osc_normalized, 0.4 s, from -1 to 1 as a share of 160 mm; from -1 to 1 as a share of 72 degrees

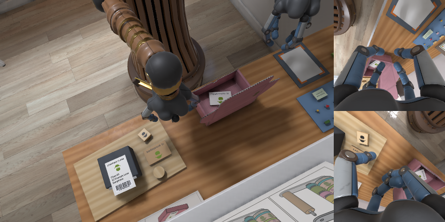R 614 -202 929, 1 1 -100, 14 99 1, 105, tips 0 -62 179, -15 0 151, 0 62 179, 25 0 113. L 553 255 978, 27 -13 -96, 25 97 -6, 46, tips 0 32 179, 33 0 179, 0 -33 178, -33 0 179. Base. Camera 837 -271 1601, -33 8 -94, 42 91 -7

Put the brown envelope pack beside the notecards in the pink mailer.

[0.397, -0.331, -0.072, -0.002, 0.008, 0.115, -0.07, 0.000, 0.000, 0.000, 0.000, 0.000, 0.000, 0.000, 0.000, 0.000, 0.000, 0.000, 0.000, 0.003, -0.002, -0.001, 0.000, 0.000, 0.000, 0.54, 0.000, 0.000, 0.000, 0.000, 0.000, 0.000, 0.000, 0.000, 0.000, 0.000, 0.000, 0.000, 0.000, 0.000, 0.000]
